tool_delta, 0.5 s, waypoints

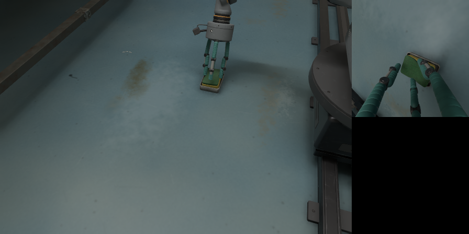R 135 698 898, -13 91 -40, -69 21 69, 58. Camera 756, -1 72 69, 100 2 0

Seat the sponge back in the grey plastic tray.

R497503505499499501499
